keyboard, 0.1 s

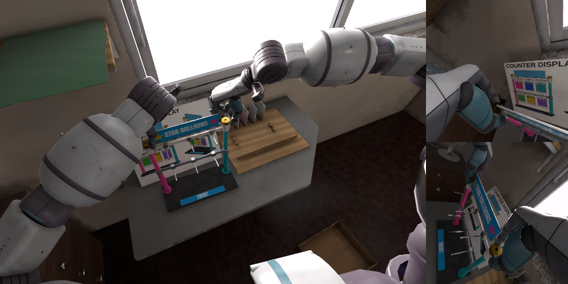R 18 525 539, 0 100 0, -93 0 38, 13, tips 21 34 154, 23 81 155, 8 54 93. L -247 524 443, 1 100 0, 91 0 -42, 13, tips 22 -34 153, 23 -81 155, 9 -54 93. Base. Camera 865, -4 77 64, 100 5 0

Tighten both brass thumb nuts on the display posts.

R> e5 x13 thumb 0 5 -1 index 0 -4 -1 middle 0 0 -2 L> e5 x13 thumb 0 -5 -1 index 1 5 -1 middle 0 1 -2
